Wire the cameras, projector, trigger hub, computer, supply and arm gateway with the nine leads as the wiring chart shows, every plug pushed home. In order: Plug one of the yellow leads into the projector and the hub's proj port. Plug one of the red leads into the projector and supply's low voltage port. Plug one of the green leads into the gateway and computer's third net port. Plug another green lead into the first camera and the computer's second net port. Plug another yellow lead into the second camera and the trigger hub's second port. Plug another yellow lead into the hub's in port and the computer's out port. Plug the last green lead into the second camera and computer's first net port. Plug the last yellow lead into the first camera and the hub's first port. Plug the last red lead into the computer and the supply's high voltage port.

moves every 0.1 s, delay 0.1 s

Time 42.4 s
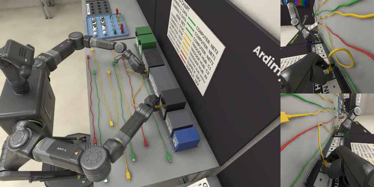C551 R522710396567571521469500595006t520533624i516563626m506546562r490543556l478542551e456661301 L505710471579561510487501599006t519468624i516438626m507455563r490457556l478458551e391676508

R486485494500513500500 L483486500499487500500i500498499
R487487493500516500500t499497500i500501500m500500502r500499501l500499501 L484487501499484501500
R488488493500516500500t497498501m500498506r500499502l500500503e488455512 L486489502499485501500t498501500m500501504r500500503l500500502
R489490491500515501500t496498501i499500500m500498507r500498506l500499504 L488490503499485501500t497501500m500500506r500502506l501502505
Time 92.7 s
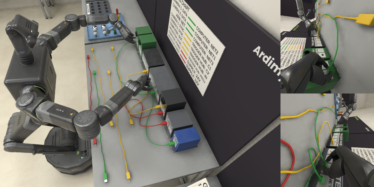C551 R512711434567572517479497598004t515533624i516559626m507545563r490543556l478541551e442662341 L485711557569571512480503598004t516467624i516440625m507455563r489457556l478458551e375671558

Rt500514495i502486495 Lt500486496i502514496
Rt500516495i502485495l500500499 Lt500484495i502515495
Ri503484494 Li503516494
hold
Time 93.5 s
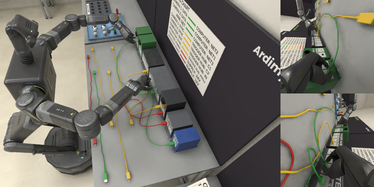C551 R512711434567572517478497597003t516534624i516559625m507545563r490543556l478542551e442663341 L485711557569571513480502598003t516465624i518441625m507455563r489457556l478458551e375671558

R507499499497495499500m500500499 L506498501503504500500
R507500499497495499500 L506499502503504501500
R507499499497495499500 L506498502503503500500
R508500498498496499500 L507499503503503500500
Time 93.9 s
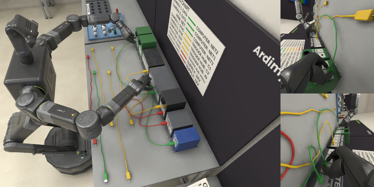C551 R513711434566572519471501596002t517535624i516559625m507545563r490543556l478542551e443666342 L486711557569571511485500599002t517465624i516441625m507455563r489457556l478458551e379671556

R509500499498497499500 L508500502503503500500
R509500499499498499500 L508500503
R510500499 L509500503t500469485
R511501499t499531485 L510500503
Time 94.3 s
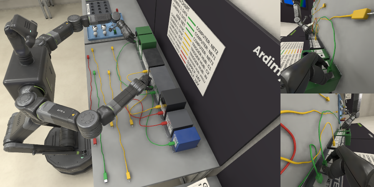C551 R514710434565573521467503594002t518535623i516559626m507545562r490543556l478542551e444667344 L487711558569571510489497599002t518465624i516441625m507455563r489457556l478458551e382671555

R511501500 L510500503
R512501500 L508500502
R509500500500500500500 L508500502
hold
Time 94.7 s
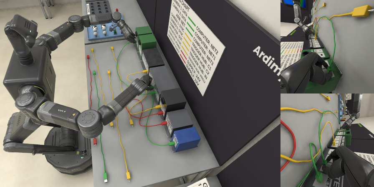C551 R515711434565573521466503594002t518535623i516559626m507545562r490543556l478542551e444668345 L488711558569572510489497599002t518464623i516440625m507455563r489457556l478458551e383671554

R509500499
Lt502469485
Rt498530486i507466482
R508500499t498523491i505473488 L507500502t501476490i505526489
R502500499t499508497i502490497 L501499500t499492497i501509497
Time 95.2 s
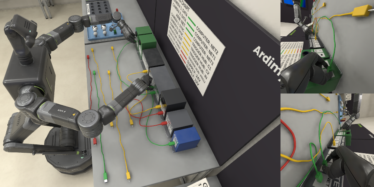C551 R515711434565573521465503594002t518535623i516559626m507545562r490543556l478542551e444668345 L488711558569572510489496599002t519464623i516440625m507455563r489457556l478458551e384671553

R496499499t500499500i500501500e497492493 L495498498t499500500i500499500
R495499499t500499500i499501500 L494498497t500501500i500499500
R495498498t500499500i499501500 L494497498500500500500t500501500i500499500
R492494497t500498500i499502500 L492493497t501502500i500498500
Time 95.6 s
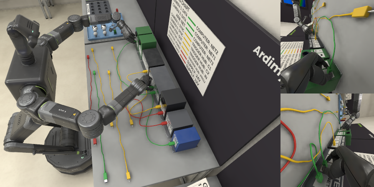C551 R515711434565573521466503594005t518533624i515561626m507545562r490543556l478542551e444666343 L487711558569571511489496599006t518467624i515438626m507455563r489457556l478458551e380671556

R489489494500501499500t500497500i499503500 L488488496500499500500i500497500
R483481488500507499500i500503499 L482481492500494500500t501502499
R480476481500513500500t500499500m500500502r500499502l500499501 L478476487500487500500t500501500i500499500e464484513
R478474472500518500500t499500500r500499504l500499503 L476474479500482500500t498502500m500502503r500502504l501502502
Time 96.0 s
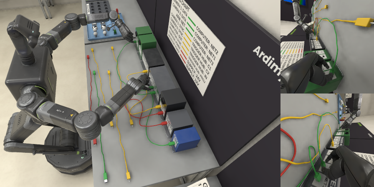C551 R510707431567572517471504596010t518530624i515564626m507545562r490543556l478542551e442663340 L482707556569571514484496599009t519469623i515435626m507455563r489457556l478458551e375669558

R480476463501520500500t498499500m500499507 L477475472500480499500m500501503r500501504l500501503
R484480454501521500500m500499504l501498504 L480480467500480499500t497501501m500501507r500502507l501502505
R488483449501520500500t498499501i500499500m500499507r500498504l501499505 L484482463499480499500t498501501m500500504l500501503
R492486445500519500500m500500505e472494467 L486485461499481500500r500500504l501502503
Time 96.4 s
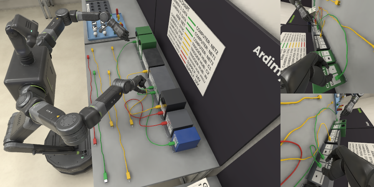C551 R503698417570572501496503600010t516529624i515566625m507544568r490542560l478539555e433650329 L474698547564571531460496591010t516471624i516435626m507456568r490459561l478460555e360663562

R493489443500518500500m499500505r500498504e471500467 L488487460499482500500m499501504r500500502l501501503
R495490443500517500500r500500502l500500502e472504469 L489489461500483500500r500500502e503483496
R495492443500517500500m500500502r500500502e472509471 L490491461499483499500e510483495
R497493444500518500500 L491492463499483499500m500499502r500500502l500500501
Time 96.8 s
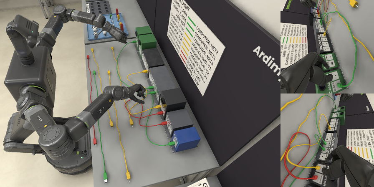C551 R501694395568572485519503598010t515529625i515565625m506543573r490540565l478539559e422650316 L469694533555571545440496580010t515471625i516435626m506458572r490460565l479461558e358657562

R497495447500518500500 L493494465499482500500
R499495456500518500500 L495494471500482500500
R499495466500516500500 L496495476500483499500m500500501
R499497480500511500500 L497497486500489499500m500500501
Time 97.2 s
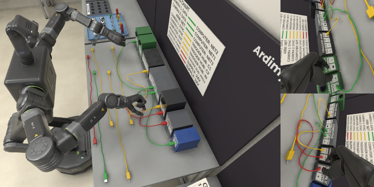C551 R500692375563572470541502591010t515529625i515565625m507543574r490540565l478539560e413654308 L466692521544571556423497564010t515471625i516435626m506457574r490459566l479461559e365651559

hold
hold
hold
hold
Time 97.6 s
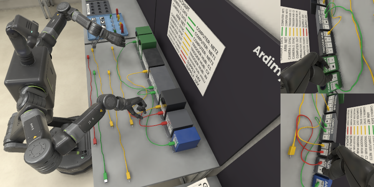C551 R500692372561572466547502588010t515529625i515565625m507543574r490540565l478539560e411655306 L466691518540570558419498559010t515471625i516435626m506457574r490459566l479461559e369650557

hold
hold
R498498501 L498500501
R498498502
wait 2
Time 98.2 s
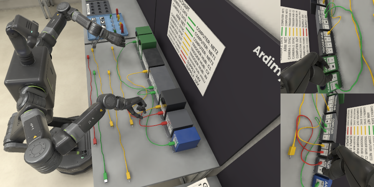C551 R500692372561572466547502588010t515529625i515565625m507543574r490540565l478539560e411655306 L466692519540570558419498559010t515471625i516435626m506457574r490459566l479461559e369650557

hold
hold
B496498500
B491496500
B490496500
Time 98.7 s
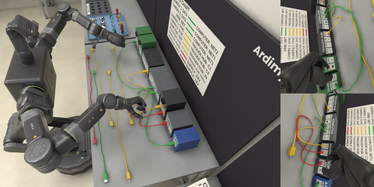C551 R500692372561572466547502588010t515529625i515565625m507543574r490540565l478539560e411655306 L466692519540571558419498559010t515471625i516435626m506457574r490459566l479461559e369650557

hold
hold
L503502503
hold
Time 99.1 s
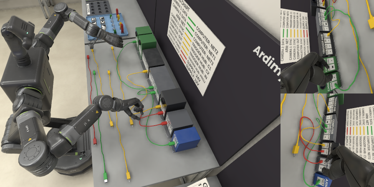C551 R497692370561572466547502588010t515529625i515565625m507543574r490540565l478539560e409655305 L463691516541570558419498559010t515471625i516435626m506457574r490459566l479461559e366650555

hold
hold
R495499488500502500500 L494499492500498500500
R493501476500505500500 L491502484500495500500
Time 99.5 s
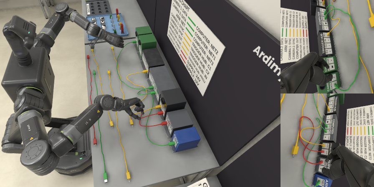C551 R497692370561572466547502588010t515529625i515565625m507543574r490540565l478539560e409655305 L463692517540570558419498559010t515471625i516435626m506457574r490459566l479461559e366650555

R491504461500509500500 L487504474500492500500
R488505452500511499500 L484504469500489499500
R487506446500513499500 L482505465500487499500
R486506445500514499500 L481506464500486499500
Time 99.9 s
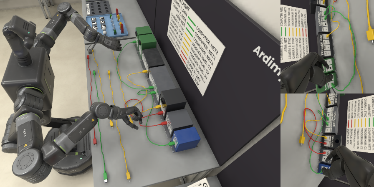C551 R494694355557571459557502582010t515529625i515565625m507543574r490540565l478539560e402660299 L458694508534570562413498549010t515471625i516435626m506457574r490459566l479461559e372648552

R486507445500515500500 L481508464500485500500e540484469
R486508445500517500500 L481510464500483500500
R487509445500518500500 L482510464500481500500
R488511446499520499500 L483511465500480500500
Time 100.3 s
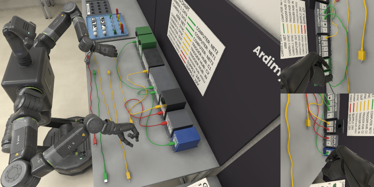C551 R489697334548571449572501569010t515529625i515565625m507543574r490540565l478539560e390670294 L451697494521570568405499531010t515471625i516435626m506457574r490459566l479461559e386643542

R489513451499521499500 L485513468500479500500e542493452
R490513459499521499500 L486514473500479500500e534488450
R492513467500521500500 L489515479500479499500e526482448
R494515474500521500500 L492515483500479499500e520483451
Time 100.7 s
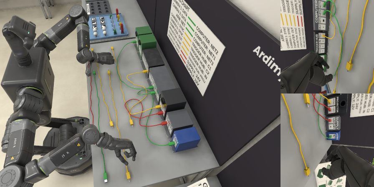C551 R484702315533571438588500547010t515529625i515565625m507543574r490540565l478539560e382675292 L445702482502570571400499504010t515471625i516435626m506457574r490459566l479461559e402640524

R496515482500520499500 L495516489499481499500e515489458
R498515489499517499500 L497516493499483500500e513499471
R499510495499510499500 L498511497499489500500
R499503500499504500500
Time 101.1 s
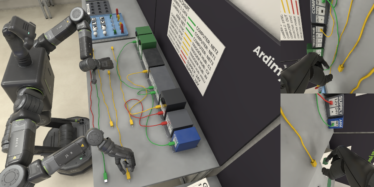C551 R482708308518571432597500525010t515529625i515565625m507543574r490540565l478539560e384674292 L443708478486571569402500480010t515471625i516435626m506457574r490459566l479461559e408635509

hold
R498498501
hold
hold
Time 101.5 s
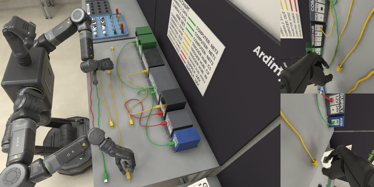C551 R482709308517570431597500523010t515529625i515565625m507543574r490540565l478539560e385673292 L442709478485571569402500478010t515471625i516435626m506457574r490459566l479461559e409636507

hold
L500499502
hold
hold
hold
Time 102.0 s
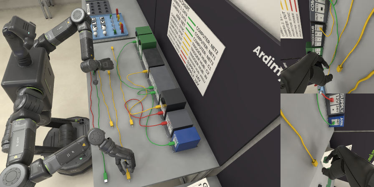C551 R482709308517570431597500523010t515529625i515565625m507543574r490540565l478539560e385673292 L443709478485571569402500478010t515471625i516435626m506457574r490459566l479461559e409637507

R499507500 L499508501500501500500
R499516499 L499516501500502500500
R498522499 L499523501500503500500
R499521500501500500500 L499522500
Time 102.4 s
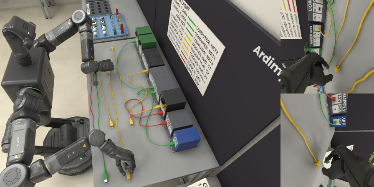C551 R482713307517570431597500523010t515529625i515565625m507543574r490540565l478539560e385674292 L443713478486571569402500480010t515471625i516435626m506457574r490459566l479461559e410638507

R499518500 L499520500
R499514501 L499515501500501500500
R499507501
L499502501
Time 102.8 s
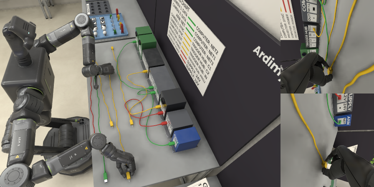C551 R482720307516571432597500523010t515529625i515565625m507543574r490540565l478539560e385674292 L443720478487571570402500482010t515471625i516435626m506457574r490459566l479461559e413643506

hold
hold
Li499500500
hold
hold
R499498501
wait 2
Rt500506500i500496500 Lt501494500i501506500
hold
Ri500496500 Lt500494500i501507500
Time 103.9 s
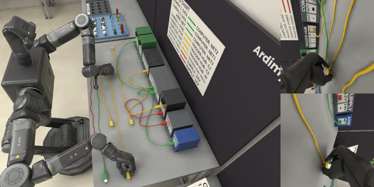C551 R482720307516571432597500523007t515532625i515563625m507543574r490540565l478539560e385674292 L443720478487571570402500482007t515469625i515437626m506457574r490459566l479461559e413643506

Rt500501500i500497500 Lt500499499i500504499
Rt501507498i501494498m500500499l501500499 Lt500493497i501509497m500500499r500500499l500499500
Rt501513496i502488496m500500497r500501498l501500497 Lt501486495i502514495m500500497r500500497l501499498
Rt502518494i503484494r500500497 Lt501488497i501510497
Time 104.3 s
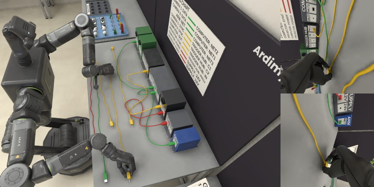C551 R482720307516571432597500523003t515534625i515561625m507543574r490540565l479539559e385674292 L443720478487571570402500482004t515467624i516440626m506457574r490459566l478461559e413643506

Rm500500497 Lt501491498i501508498m500500497r500500497l501499497
Rt502517494i503484494m500500497r500500497l501500497 Lm500500497r500500497
Rm500500497r500500497 Lm500500497l500500498
Rm500500497 Lm500500497r500500497l500500498
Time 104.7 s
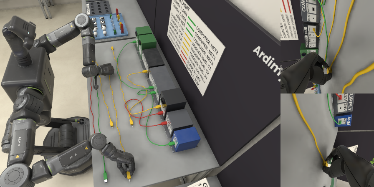C551 R482720307516571432597500523002t515535624i516561625m507543570r490540562l479539556e385674292 L443720478487571570402500482003t515467624i515440626m506456570r490459562l479460556e413643506

Ri502483494m500500497r500501497l500500498
Lm500500497r500499497l500499498
R499498501m500500497r500501497l500501498 L499498501
R499491505 L500492501
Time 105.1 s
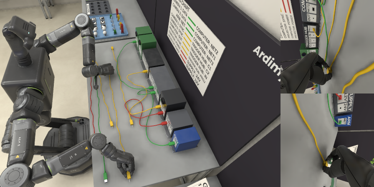C551 R482720307516571432597500523002t515535624i516561625m507544566r490540559l479539553e385674292 L443720478487571570402500482004t515467624i516440626m507456567r490459559l478459554e413643506

R499482511 L501483502t502491498m500499497r500499498l500499498
R499474523499494500500m500501498r500501499l500501499 L503476503500506500500e489480506
R498473535499488500500 L505473506500512500500e484477513
R498474547500483500500 L507475509500517499500
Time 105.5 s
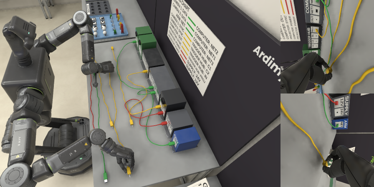C551 R482714313519571432596500527002t515535624i516561625m507544564r490541557l479541552e387673293 L444714478490571570401500486004t515467625i515440626m507455564r490458557l478458552e411640508

R498477555500482500500r499501499l500501499 L508478511500518499500
R499481559500482500500 L509482513500517500500
R500485560500483500500 L510484513500516500500
R500487559500484500500e525483510 L511487514500515500500
